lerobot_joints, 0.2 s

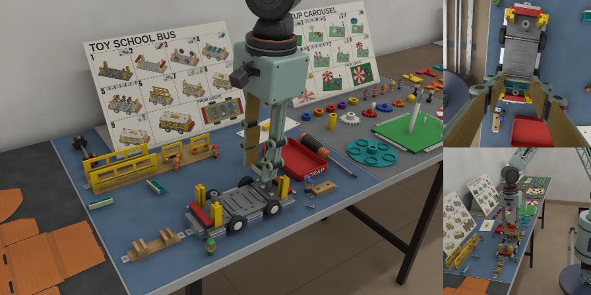R joints 53 29 112 1 38 -56, 442 -552 116, 1 0 -100, 3 -100 0, 51. Torso joints 22. Base. Camera 860 -19 579, -44 -72 -54, -86 51 2
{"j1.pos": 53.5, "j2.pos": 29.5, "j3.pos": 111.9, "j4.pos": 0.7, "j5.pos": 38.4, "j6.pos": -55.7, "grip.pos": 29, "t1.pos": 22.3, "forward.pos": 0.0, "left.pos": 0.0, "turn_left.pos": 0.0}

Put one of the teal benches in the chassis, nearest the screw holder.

{"j1.pos": 53.4, "j2.pos": 29.5, "j3.pos": 111.8, "j4.pos": 0.2, "j5.pos": 38.5, "j6.pos": -55.2, "grip.pos": 24, "t1.pos": 22.3, "forward.pos": 0.0, "left.pos": 0.0, "turn_left.pos": 0.0}
